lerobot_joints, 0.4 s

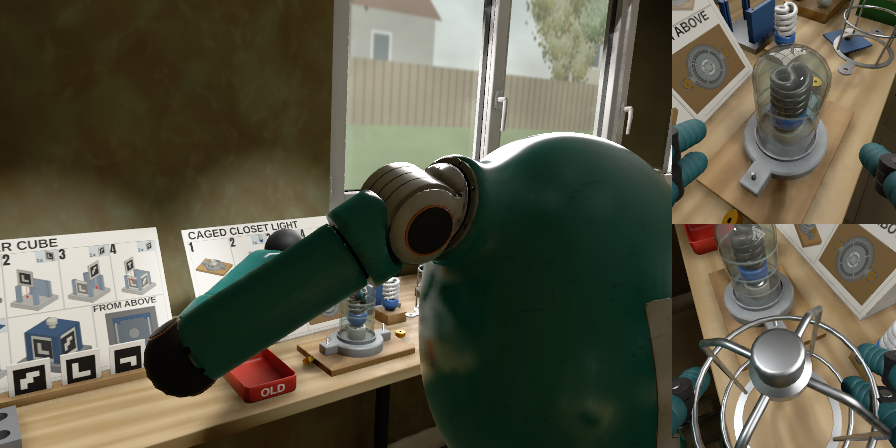R joints 22 42 4 119 -99 85 -124, 421 -196 171, 26 69 -67, 93 -36 -1, 90, tips 0 -58 146, 12 53 147, -12 46 147. L joints 26 56 -24 131 -116 52 -94, 409 97 166, 41 -71 -57, -86 -50 0, 99, tips 0 58 146, 12 -57 146, -12 -58 146. Torso joints 473. Base. Camera -456 651 512, 83 -53 -19, -53 -85 3
{"right_j1.pos": 22.1, "right_j2.pos": 42.4, "right_j3.pos": 4.0, "right_j4.pos": 119.3, "right_j5.pos": -98.7, "right_j6.pos": 85.5, "right_j7.pos": -124.3, "right_grip.pos": 71, "right_thumb_x.pos": 0.0, "right_thumb_y.pos": -57.5, "right_thumb_z.pos": 145.6, "right_index_x.pos": 11.5, "right_index_y.pos": 53.4, "right_index_z.pos": 146.7, "right_middle_x.pos": -11.5, "right_middle_y.pos": 45.5, "right_middle_z.pos": 146.9, "left_j1.pos": 26.5, "left_j2.pos": 55.8, "left_j3.pos": -24.3, "left_j4.pos": 131.5, "left_j5.pos": -116.1, "left_j6.pos": 51.5, "left_j7.pos": -94.0, "left_grip.pos": 79, "left_thumb_x.pos": 0.0, "left_thumb_y.pos": 58.3, "left_thumb_z.pos": 145.8, "left_index_x.pos": 11.5, "left_index_y.pos": -57.4, "left_index_z.pos": 146.3, "left_middle_x.pos": -11.5, "left_middle_y.pos": -58.2, "left_middle_z.pos": 146.2, "t1.pos": 472.7, "forward.pos": 0.0, "left.pos": 0.0, "turn_left.pos": 0.0}

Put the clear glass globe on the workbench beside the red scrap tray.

{"right_j1.pos": 16.5, "right_j2.pos": 40.1, "right_j3.pos": 1.2, "right_j4.pos": 115.2, "right_j5.pos": -102.2, "right_j6.pos": 80.1, "right_j7.pos": -132.8, "right_grip.pos": 59, "right_thumb_x.pos": 0.0, "right_thumb_y.pos": -44.2, "right_thumb_z.pos": 146.6, "right_index_x.pos": 11.5, "right_index_y.pos": 37.4, "right_index_z.pos": 146.8, "right_middle_x.pos": -11.5, "right_middle_y.pos": 39.2, "right_middle_z.pos": 147.1, "left_j1.pos": 31.7, "left_j2.pos": 46.3, "left_j3.pos": -31.1, "left_j4.pos": 126.4, "left_j5.pos": -125.8, "left_j6.pos": 53.8, "left_j7.pos": -90.4, "left_grip.pos": 78, "left_thumb_x.pos": 0.0, "left_thumb_y.pos": 59.0, "left_thumb_z.pos": 145.9, "left_index_x.pos": 11.5, "left_index_y.pos": -57.6, "left_index_z.pos": 146.3, "left_middle_x.pos": -11.5, "left_middle_y.pos": -57.8, "left_middle_z.pos": 146.3, "t1.pos": 472.8, "forward.pos": -0.1, "left.pos": 0.1, "turn_left.pos": 0.0}
